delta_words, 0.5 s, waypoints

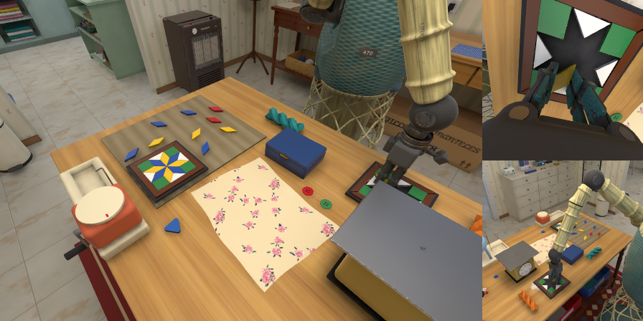R 422 537 447, 0 100 0, -74 0 -68, 26. Base. Camera 577, -1 71 70, 100 1 0

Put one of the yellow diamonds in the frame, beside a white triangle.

R left 3 down 3 away 5 close 6 B500500500
